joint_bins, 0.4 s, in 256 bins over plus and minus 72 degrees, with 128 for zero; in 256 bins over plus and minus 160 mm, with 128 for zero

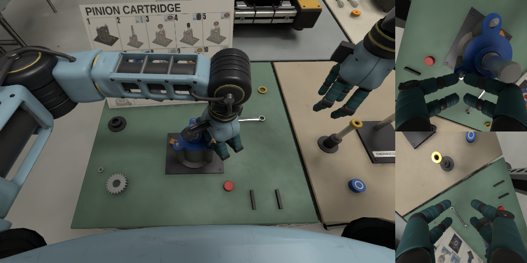R joints 93 78 -76 126 101 -103 -100, 372 -295 216, 1 1 -100, -86 51 0, 34, tips 19 -25 131, 19 25 131, -19 25 131, -19 -25 131. L joints 82 8 -88 105 -97 93 126, 338 -58 103, 0 0 -100, 88 48 1, 6, tips 19 11 109, 19 -11 109, -19 -11 109, -19 11 109. Torso joints 660. Base. Camera 120 -4 543, 49 -1 -87, -3 -100 0

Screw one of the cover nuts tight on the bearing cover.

128 128 128 128 128 128 128 76 128 128 128 128 128 128 128 128 128 128 128 128 128 128 128 128 128 128 120 10 128 128 128 128 126 128 128 131 128 128 125 128 128 128 128 128
